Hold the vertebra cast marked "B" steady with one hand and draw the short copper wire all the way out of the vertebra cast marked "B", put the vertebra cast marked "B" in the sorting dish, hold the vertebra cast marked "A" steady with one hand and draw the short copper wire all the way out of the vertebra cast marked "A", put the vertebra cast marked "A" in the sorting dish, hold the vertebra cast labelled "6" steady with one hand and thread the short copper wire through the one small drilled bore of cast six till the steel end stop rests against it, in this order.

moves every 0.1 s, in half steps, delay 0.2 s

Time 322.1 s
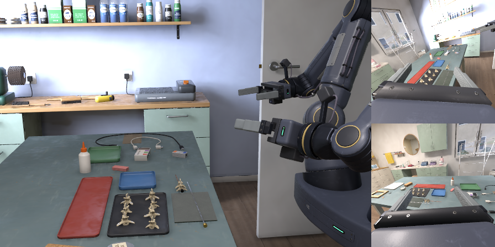C513 R550558601407507464464503593110e631495579 L536555471440507580576538553110e622493432

hold
B501495496
B503484487
B506469475
B508455464
B510446457
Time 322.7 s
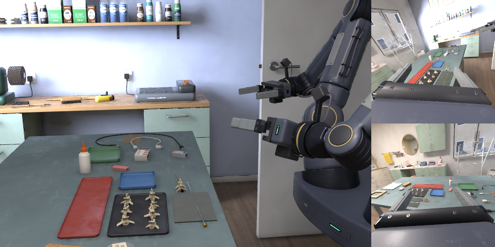C513 R550558609406507467467502594110e630495585 L532555479443507582578538551110e616493438

B510444455
B509446456
B508453462
B506465472
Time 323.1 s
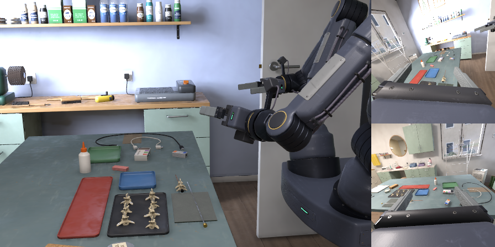C513 R552558636403507478478503597110e629495600 L519555510453507588583538541110e601493455

B504482485
R503496492
hold
hold
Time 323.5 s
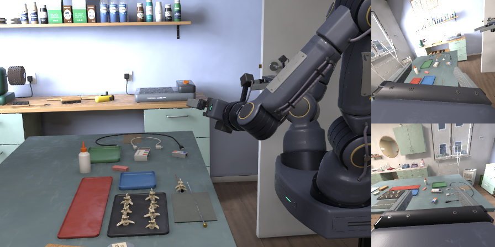C513 R555558653401507484485503599110e630495613 L513555529459507591585538536110e589493472

L502498504
hold
hold
R500500497500498500460 L500502500499502502460
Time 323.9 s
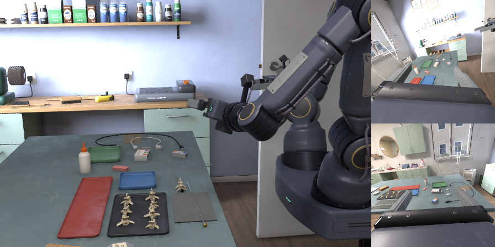C513 R555558652401507485485503599110e630495613 L514555528459507591585538536110e589493472

R493504490500494497460 L498510506490514510460
R484510478499486492460 L492520514479526522460
R471518459498474486500 L489532522470542535460
R458524442497462480460 L487540525464554543460
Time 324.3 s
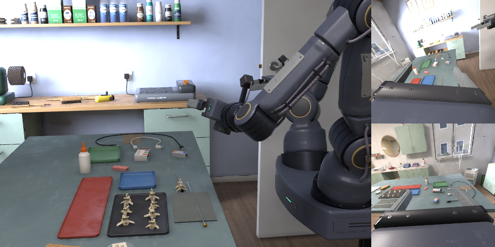C513 R554559650403509480480504598100e628494614 L513557530467511594585547525093e585494472

R446532425498446476460 L485546524462560549460
R438536412499432474460 L486546522462560549468
R437540404502424474473 L486546522462562552500
R439542403508422476500 L484546518462560552500
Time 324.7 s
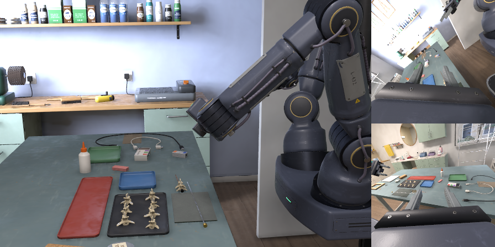C513 R543566635419524446447511584042e616492624 L510566535500531595564573476035e570498474

R440542406514424478500 L483546517465560551500
R439540408519426484500 L482546514465558551500
R434540407524430491500 L482548514464560553500
R435540413527440497500 L482548511465560551500
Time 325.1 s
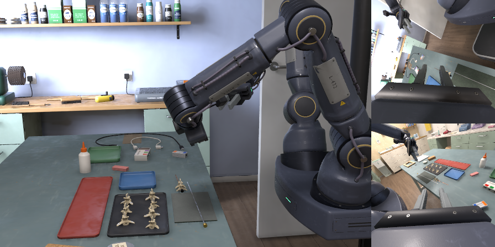C513 R531574618459538417415517550030e595492630 L507575538521555581522578441032e561500479

R433542416526448505500 L482548511465560551500
R427542417527456510500 L482550511465562551500
R426540418528464516500 L483550510467562548500
R423540416527468520500 L484548508467566548500e495498554
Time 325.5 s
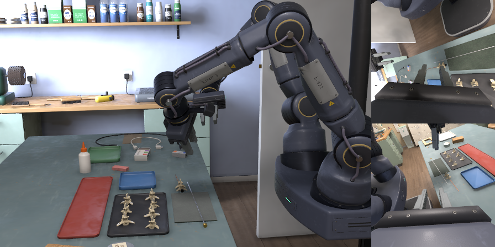C513 R516583600497555416402513512030e570495626 L502586541524581553465558426032e555502488

R423544416520472520500 L485542507470568548500
R428546420514478515500 L488540506471570543500
R446550428508486506500 L491542506473570537500
R463552436e439538455 L493548510476568532500
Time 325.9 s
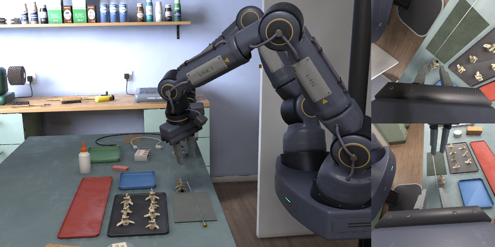C513 R500592582509568428401501489030e555499616 L498596543511597523418522447032e554502498

R481552451500498500500 L495554514483546520500
R495546466 L497554515492520507500
R500534480 L501542513497506500500
R502522487 L501526508
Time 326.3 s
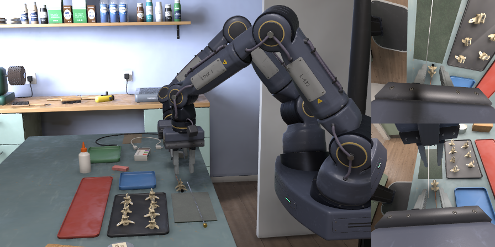C513 R493603569513570430402500483030e542506607 L496607545499600506402500483032e552503506

L502512504
R503502500
hold
hold
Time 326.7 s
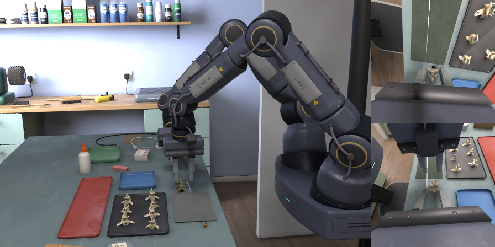C513 R493608567512570430401500483030e539509606 L496612547499600506401500484032e549506509

R501498498
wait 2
R504496498 L503496500
hold
L503498500
hold
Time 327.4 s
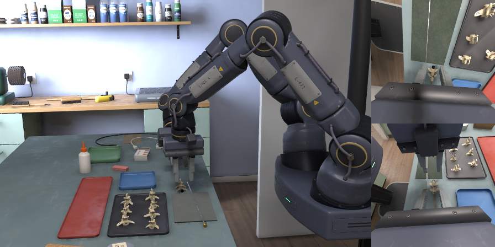C513 R493608567512570430401500483030e539508606 L496612547499600506401500484032e549506509

hold
R502508501503500500486
R500518503506500502500
R498530506510502503500
R500536507513502502500
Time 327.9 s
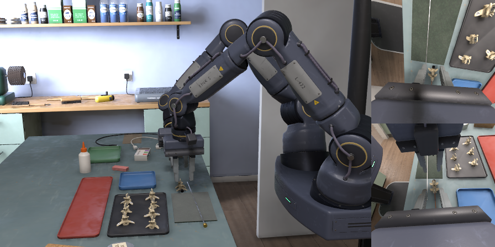C513 R493609567512571431401500484029e539509605 L496612547499600506401500484032e549506509

R500538507513500502500
R499532504510500503500
R500528503
R503520500
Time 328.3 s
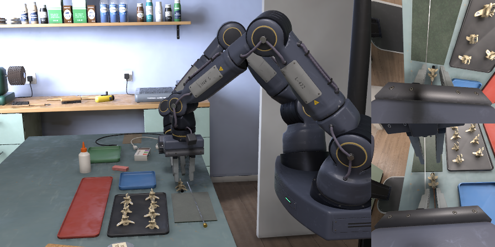C513 R493616568510577437401500484016e537510603 L496612547499600506401500484032e549506509

R502514501
R500508500
R501502498
hold
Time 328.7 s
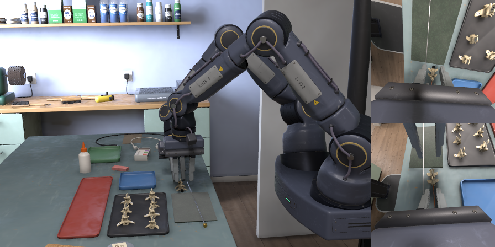C513 R492621569510578438401500484016e535513602 L496612547499600506401500484032e549506509

R503498500500500500484
hold
hold
R501498498
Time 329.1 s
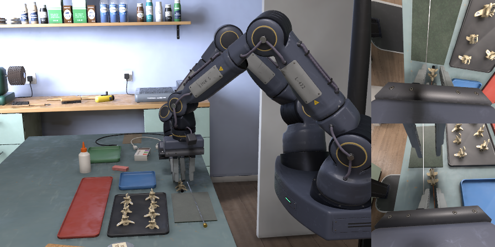C513 R492621569510578438401500484016e535513602 L496612547499600506401500484032e549506509

hold
hold
hold
hold
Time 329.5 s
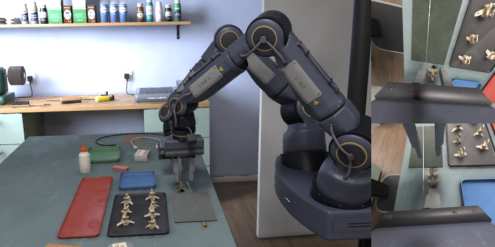C513 R492621569510578438401500484000e535513602 L496612547499600506401500484032e549506509

hold
hold
R503500500
hold
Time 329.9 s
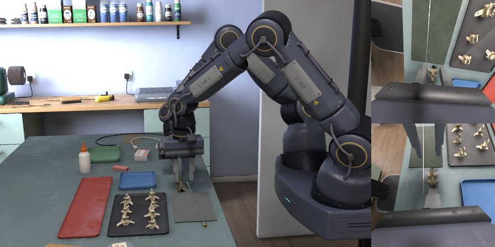C513 R492621569510578438401500484000e535513602 L496612547499600506401500484032e549506509

hold
R501500508 L501498508
R499498519 L499496519
R496498536 L497498535
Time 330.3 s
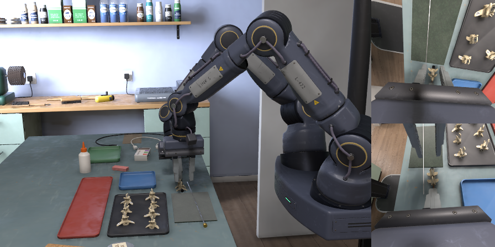C513 R493621569510578438401500484000e535513603 L496612548499600506401500484032e549506509

R493498550 L493498550
R492500566 L492500566
R489500576 L492498576
R488498581e488516526 L491498580
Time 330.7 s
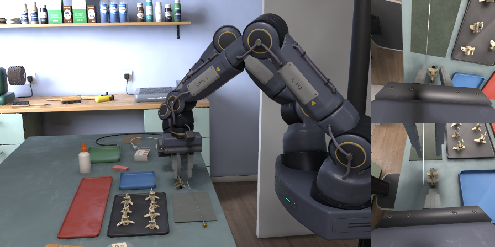C513 R491620577510578438401500484000e534513606 L495611556499600506401500484032e548507513

R489498579 L488498581
R489500579 L488500581
R491500580 L489500579
R490498575 L492498576
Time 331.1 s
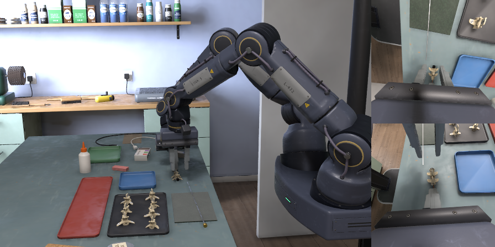C513 R489620594510578438401500484000e532516612 L492611572499600506401500484032e545513523

R490498567 L491498570
R492500558 L492498558
R496500546 L494498545
R498500530 L498500530
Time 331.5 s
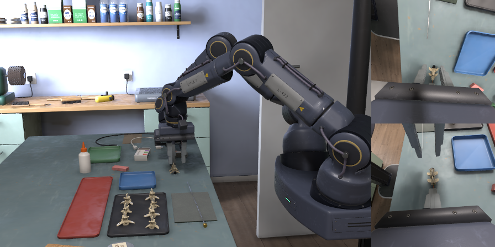C513 R486620610510578438401500484000e531520619 L490611588500600506401500484032e543520534

R499500519 L499500519
R500500507 L500500507
R500500503500500500516
hold
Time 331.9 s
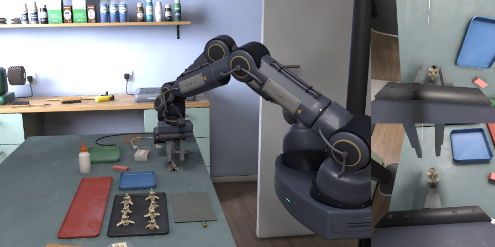C513 R485621616510578438401500484000e530523623 L489612594499600506401500484032e542525539

hold
hold
hold
hold
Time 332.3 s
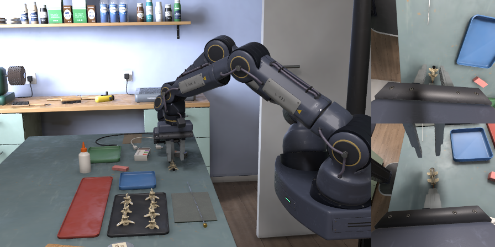C513 R485621616510577437401500484006e530523623 L489612595499600506401500484032e542525539

R502498497500500500506
R502492497 L503498500
R504482495498500499500
R503468492493500500500
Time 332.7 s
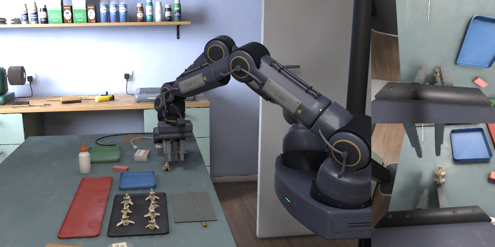C513 R485620616510577437401500484022e530523623 L489612595499600506401500484032e542525539

R502456491488498499500
R502452491488498499500
R503456492490500497500
R502470494
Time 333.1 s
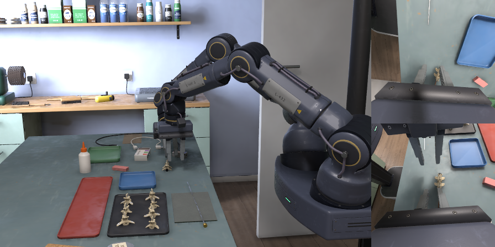C513 R485613615511573433401500483022e532520624 L489612595499600506401500484032e542525539

R501480496496500499500
hold
hold
hold
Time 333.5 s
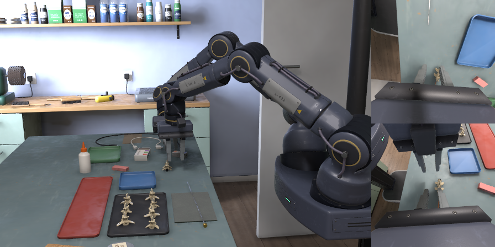C513 R485608614512570430401500484022e533519625 L489612595499600506401500484032e542525539

hold
hold
hold
hold
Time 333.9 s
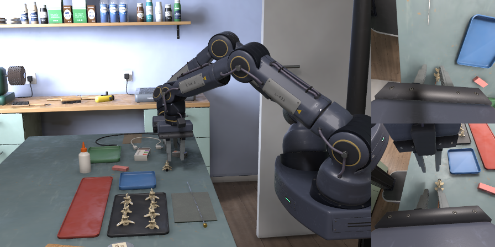C513 R485608614512570430401500484022e533519625 L489612595499600506401500484032e542525539

hold
hold
R495496496500510500508 L492500497500504500500
R486496495500520500500 L484500495500510500500
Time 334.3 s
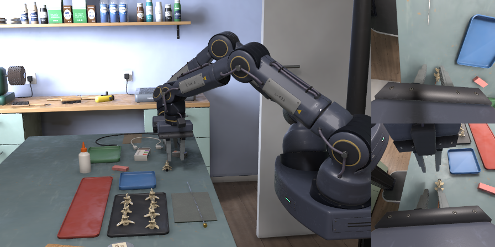C513 R485608614512570430401500484022e533519625 L489612595499600506401500484032e542525539

R482498494500520500500 L475500494502516501500
R485498494500516500500e498500493 L472500492502520501500
R491498496 L475500494500516500500
L484500495500508500500
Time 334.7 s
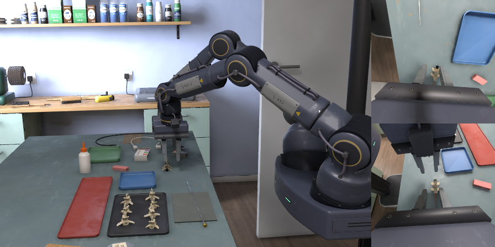C513 R482608614503570429400500496030e534518624 L484612594500600506400500494032e539529539

L494500498
hold
hold
hold
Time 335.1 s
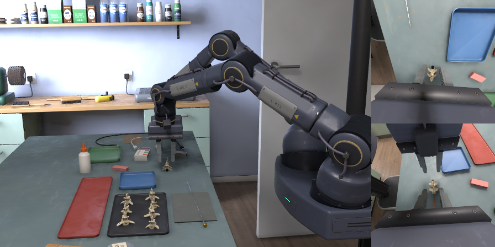C513 R481608613502570429400500498030e534518624 L482612593500600506400500498032e538532539

hold
R503506492500502500486 L502508501499500502490
R505514484 L501518508
R503522475 L502530511
R500524473 L500534510
R502522474 L500532507
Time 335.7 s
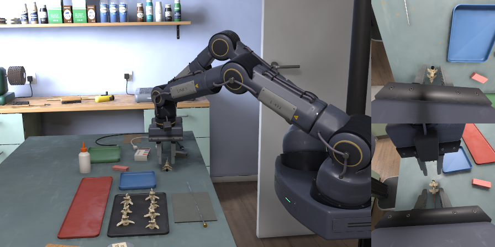C513 R482610611501570429400500499027e533518624 L482615595500600506400500498027e538533540

R503516480 L502524504
R503512485 L503516502
R502506491 L502510501
R501502496
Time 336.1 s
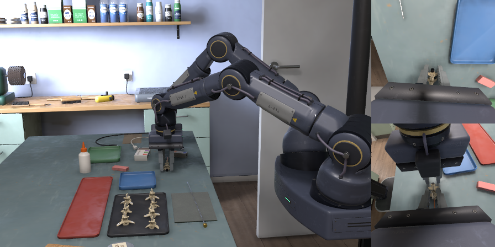C513 R481615607501570429400500498016e532520622 L482621596500600506400500498022e537537542

hold
R503498500500502500484 L502498497500500500478
hold
hold
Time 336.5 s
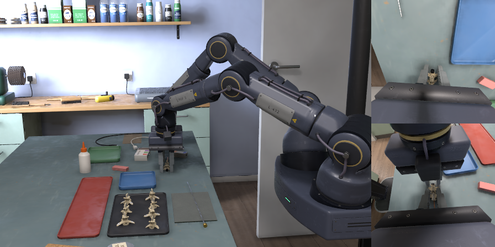C513 R481616606501570429400500499016e531520622 L481623597500600506400500498022e536538543

hold
R502498497
hold
hold
